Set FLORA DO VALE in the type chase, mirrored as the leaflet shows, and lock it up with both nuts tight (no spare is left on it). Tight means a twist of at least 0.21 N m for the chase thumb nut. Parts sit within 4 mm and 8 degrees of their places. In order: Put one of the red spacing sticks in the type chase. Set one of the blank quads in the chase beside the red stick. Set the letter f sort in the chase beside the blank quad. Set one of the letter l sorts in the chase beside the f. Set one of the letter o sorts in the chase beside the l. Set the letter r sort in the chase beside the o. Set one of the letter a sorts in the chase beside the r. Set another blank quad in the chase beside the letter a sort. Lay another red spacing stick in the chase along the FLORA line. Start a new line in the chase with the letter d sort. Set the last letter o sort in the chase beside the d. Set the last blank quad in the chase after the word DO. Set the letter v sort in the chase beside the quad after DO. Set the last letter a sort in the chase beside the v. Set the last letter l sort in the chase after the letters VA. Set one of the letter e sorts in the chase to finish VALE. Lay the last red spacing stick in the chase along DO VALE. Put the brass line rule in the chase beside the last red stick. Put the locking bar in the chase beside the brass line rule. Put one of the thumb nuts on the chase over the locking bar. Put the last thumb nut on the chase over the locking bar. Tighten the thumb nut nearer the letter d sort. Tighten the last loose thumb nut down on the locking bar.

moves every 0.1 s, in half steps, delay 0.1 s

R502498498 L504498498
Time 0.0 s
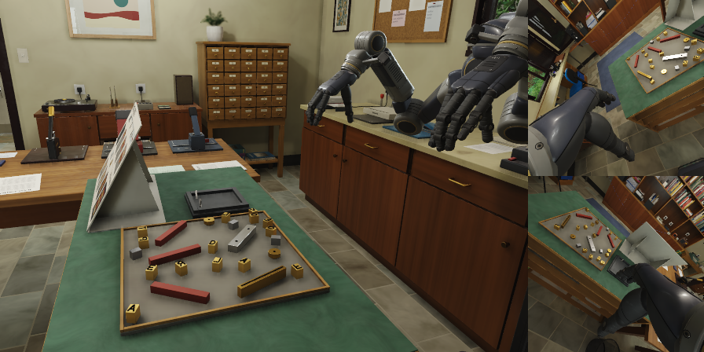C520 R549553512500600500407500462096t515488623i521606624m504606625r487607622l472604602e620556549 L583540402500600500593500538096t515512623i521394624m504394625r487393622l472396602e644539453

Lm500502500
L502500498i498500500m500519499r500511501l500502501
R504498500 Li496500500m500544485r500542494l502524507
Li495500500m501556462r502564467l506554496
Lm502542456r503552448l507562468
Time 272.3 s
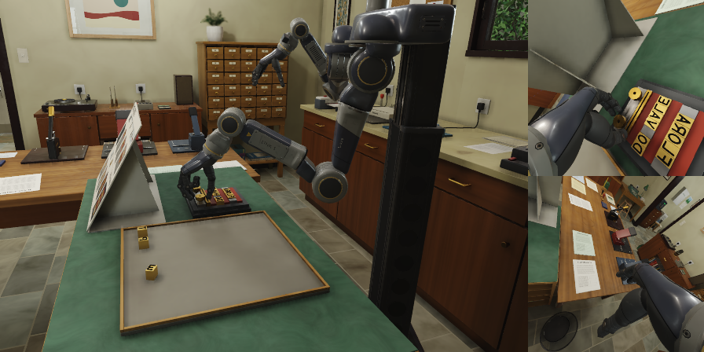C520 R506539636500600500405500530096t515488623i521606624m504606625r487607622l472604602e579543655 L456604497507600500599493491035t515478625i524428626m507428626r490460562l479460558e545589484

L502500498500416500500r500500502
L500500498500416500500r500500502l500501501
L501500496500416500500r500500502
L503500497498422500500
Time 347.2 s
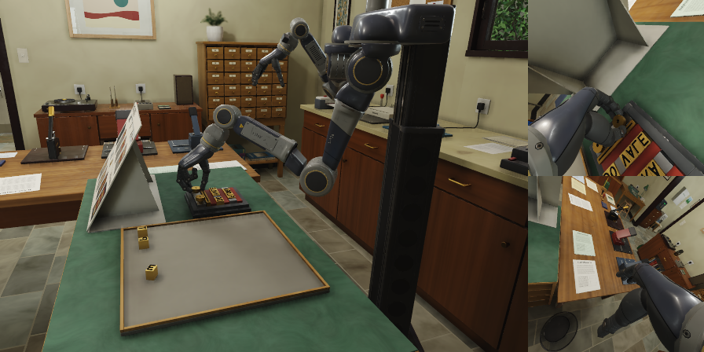C520 R506539636500600500405500530096t515488623i521606624m504606625r487607622l472604602e579543655 L451605513507600500600493495018t517471624i524438626m506437625r491460559l479460553e539587489

L502498498502586500500
L502500498502588498500r499499499l500499499
L502498498500588500500
L503498497500588500500
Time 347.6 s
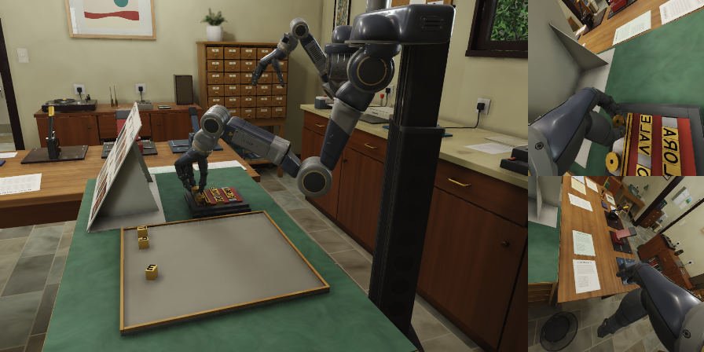C520 R506539636500600500405500530096t515488623i521606624m504606625r487607622l472604602e579543655 L451605513505600496576493435018t516471624i524438626m506437625r490458557l479459552e535586485

L503498497502582500500r500499499
L501498496502550500500
hold
hold
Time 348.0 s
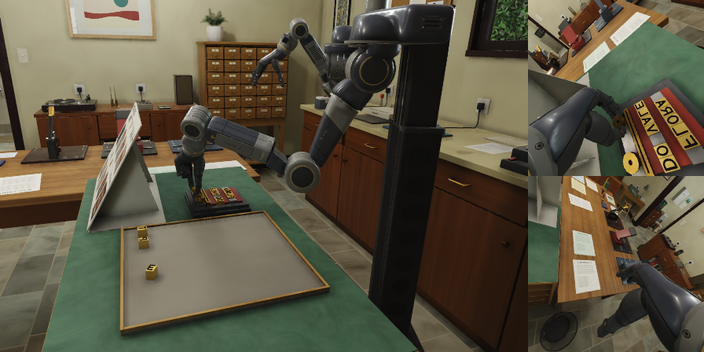C520 R506539636500600500405500530096t515488623i521606624m504606625r487607622l472604602e579543655 L451605513502600494538494408018t516471624i524438626m506437625r490458556l478459551e526582483

hold
L500498498500498498500t499485495i499508497m500508497
L500498498500496500500t499495499i500503499m500503499
L500496498500494500500t500501500i500499500m500499500
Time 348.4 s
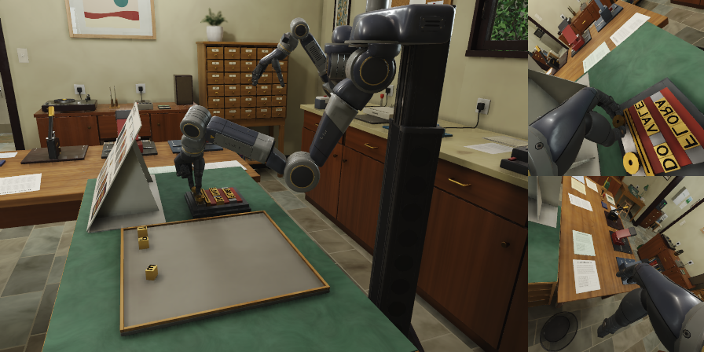C520 R506539636500600500405500530096t515488623i521606624m504606625r487607622l472604602e579543655 L451605513503600495539494408019t516472624i524438626m506437625r490458556l479459551e526582483

L501496496500486500500t500502500i499498500m500498500
L501498496500460500500t500503500i499497500m500497500
L502498498500430500500t500504500i499496500m500496500
L502498498500418500500t500506500i500491500m500493500r500500503l500501502
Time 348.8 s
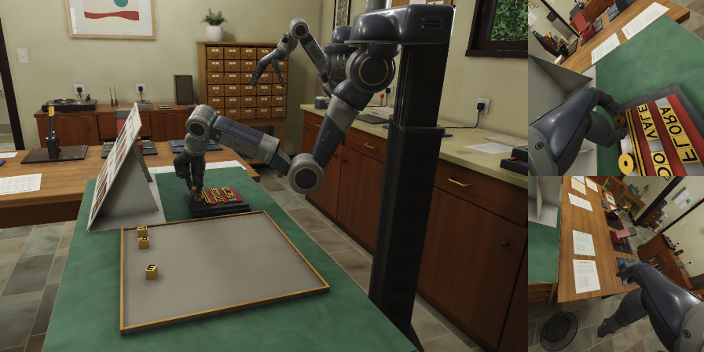C520 R506539636500600500405500530096t515488623i521606624m504606625r487607622l472604602e579543655 L451604513504600495559494419025t516475624i523434626m506434626r490458556l479459551e529583483

L502498498500416500500t499503500i500492499r500501504l500502505
L500500498500416500500i500496499m500497499r500502507l500501504
L500500498500416500500r500501504
L502500498500416500500r500499503l500500502
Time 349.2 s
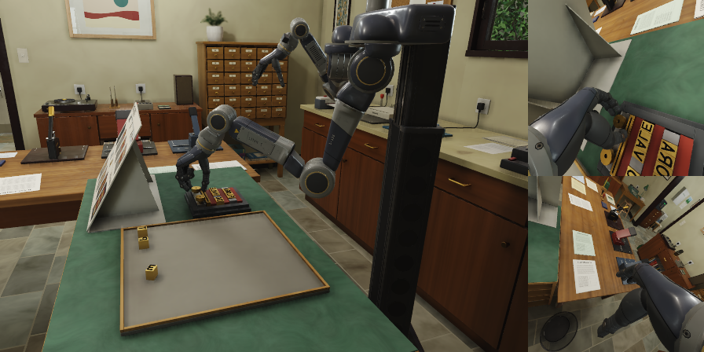C520 R506539636500600500405500530096t515488623i521606624m504606625r487607622l472604602e579543655 L451604513506600498593494463036t515478624i523427625m506428626r490459561l478460555e538587486

L502500498500416500500r500500502
L502500498498416500500r500501503
L500500498498416500500l500500502
L500500498500416500500
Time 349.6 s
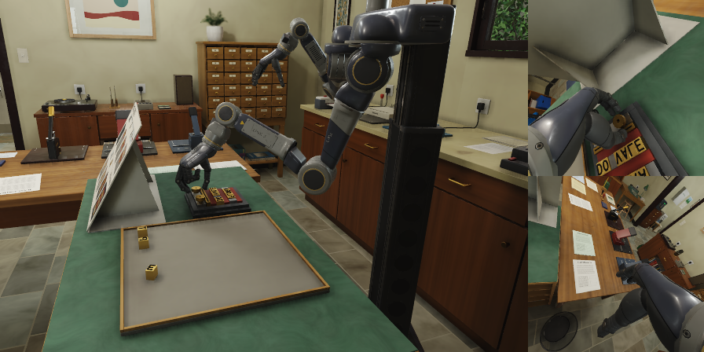C520 R506539636500600500405500530096t515488623i521606624m504606625r487607622l472604602e579543655 L451604513506600502594494534035t515478624i523428625m506428625r490460565l478460557e538587491

L503500497500420500500
L502498498500450500500l501500501
Ll501501501
hold
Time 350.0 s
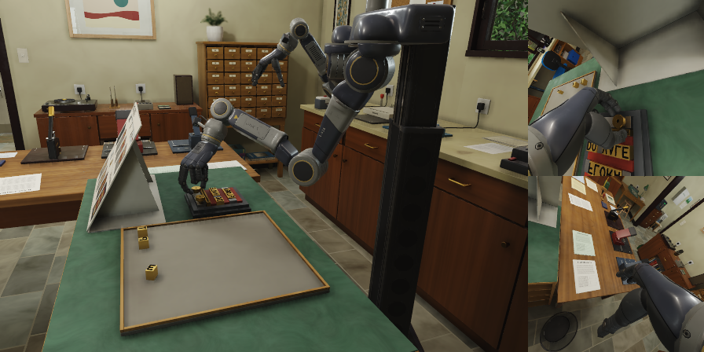C520 R506539636500600500405500530096t515488623i521606624m504606625r487607622l472604602e579543655 L451605513504600505569494572035t515478624i523428625m506428625r490460566l478460559e533583497

hold
Lt500495500i500504500m500504500
L500500498
Lt500495500m500504500
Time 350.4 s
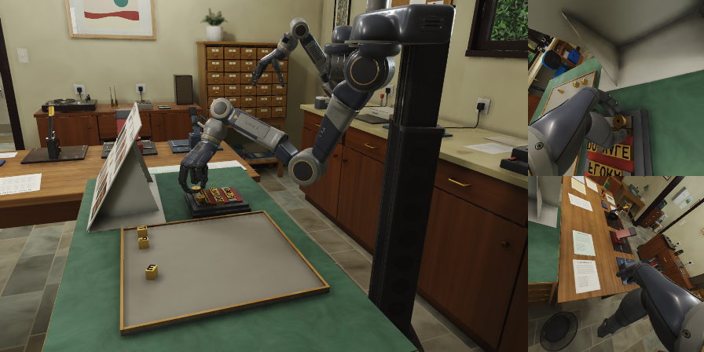C520 R506539636500600500405500530096t515488623i521606624m504606625r487607622l472604602e579543655 L451605513504600505569494572031t515476624i523429625m506430625r490460566l479461560e532583497

Lt500496500i500504500m500504500
Lt500496500m500504500
Lt500501500i500504501m500504501
Li500504500m500504500
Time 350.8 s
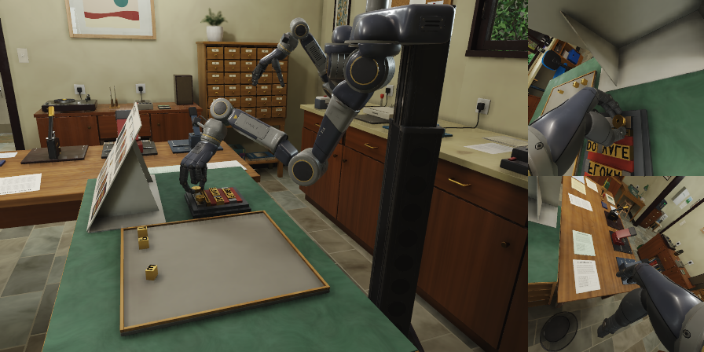C520 R506539636500600500405500530096t515488623i521606624m504606625r487607622l472604602e579543655 L451605513504600505569494572023t515473625i523434625m506434625r490460566l479461560e532583497

Li500505500m500499500
Lt500498500i500502500m500501500
Lt500491498i500504499m500504498l500500499
Lt501486497i499506498m500507498r500500497l501500497
Lt501488497
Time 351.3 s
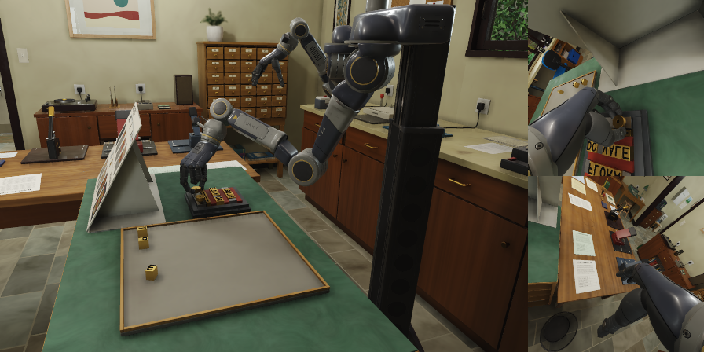C520 R506539636500600500405500530096t515488623i521606624m504606625r487607622l472604602e579543655 L451605513504600505569494572021t515473624i524436626m507436625r490460566l479461559e532583497

L502500498500520500500t501487497i499507498m499507498r500500497
L503500497500554500500t501485496i499508497m499507497r500500497l501500497
L503500497500578500500
L503500497500586500500t501484495i499509497m500507497r500500497
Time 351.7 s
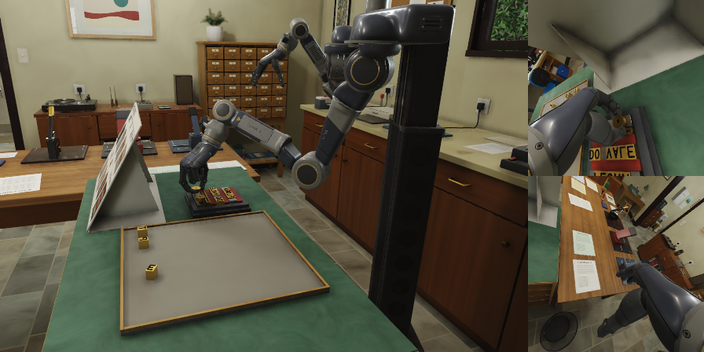C520 R506539636500600500405500530096t515488623i521606624m504606625r487607622l472604602e579543655 L451605513505600504582494557020t516472624i524437625m506437625r490460562l479461556e535585495

L502500498502588500500t500482494i499510497m500508497r500500497l500500498
L502500498502588500500t500480494i498511497m500509497l500500498
L502500498500586500500r500499498l500499498
L502500498500586500500i498512496m500509496
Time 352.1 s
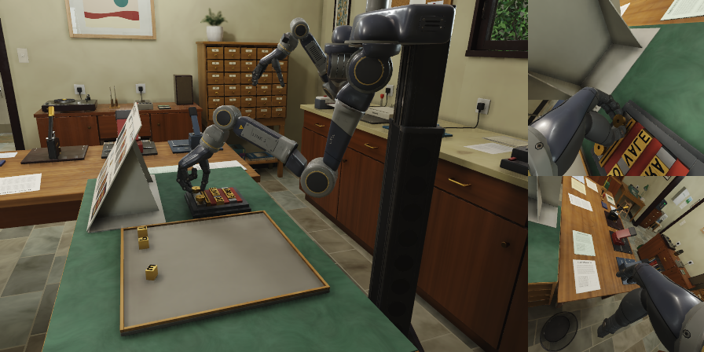C520 R506539636500600500405500530096t515488623i521606624m504606625r487607622l472604602e579543655 L451605513507600499599493487019t516471624i524436625m506437625r491460559l479461553e539587488

L503500497502588500500r499499499l500499499
L503500497502588500500
L503500497500586500500r499499499l500499499
L503498497500586498500
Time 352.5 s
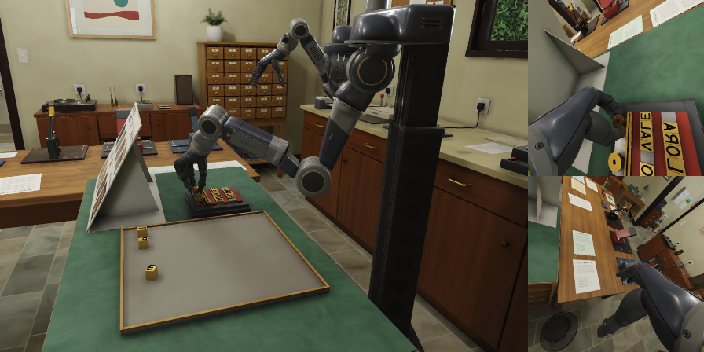C520 R506539636500600500405500530096t515488623i521606624m504606625r487607622l472604602e579543655 L451605513504600495570494429019t516471624i524437625m506437625r490459558l479460552e534586484

L503498497500568498500
L503498497502532500500r500499499l500499499
L503498497502508500500
hold
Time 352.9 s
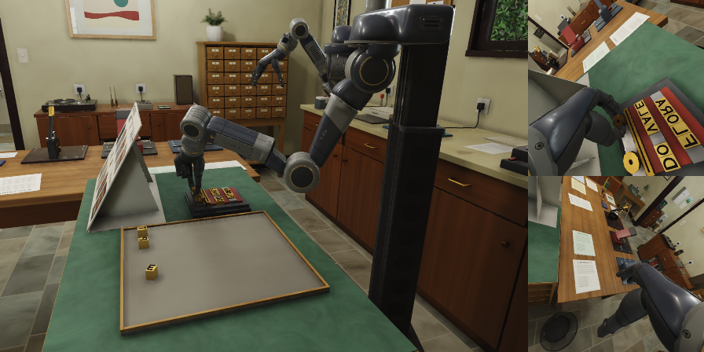C520 R506539636500600500405500530096t515488623i521606624m504606625r487607622l472604602e579543655 L451605513502600494538494408019t516471624i524437625m506437625r490458556l478458551e526582482

hold
L501498496500498500500t500490497i499506498m500505498
L501498496500494500500t501500500i500501500m500501500
L503498497500492500500t500502500i500499500m500499500e502500509
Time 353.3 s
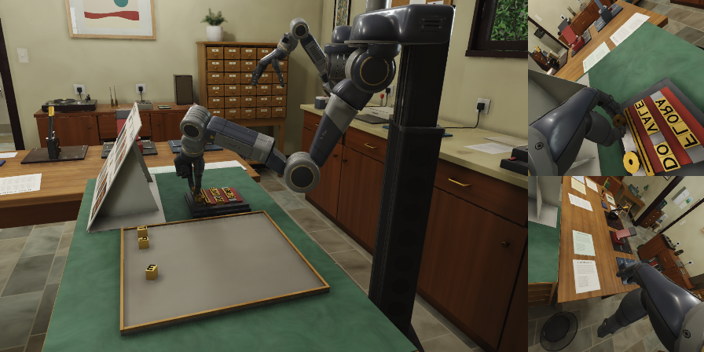C520 R506539636500600500405500530096t515488623i521606624m504606625r487607622l472604602e579543655 L451605513502600495538494408019t516471624i524437625m506437625r490458556l478458551e526582482

L503498497500488500500t500503500i500498500m500498500
L502498498498460500500t500504500i500497500m500497500
L500498498500430500500t500506500i500494500m500493500r500501502l500501501
L502498498500418500500t500504500i499494500r500503503l501502505
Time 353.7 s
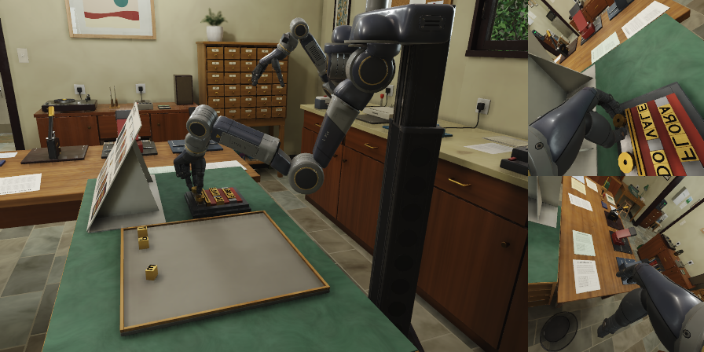C520 R506539636500600500405500530096t515488623i521606624m504606625r487607622l472604602e579543655 L451605512504600495559493420027t516475624i525433626m507433625r490458556l478458551e529583484

L502498498500416500500i499496500r500501506l500501504
L500498498500416500500m500499500l501502504
L500500498500416500500t499500500r500500503l500501504
L500500498500416500500r500500502l501501504
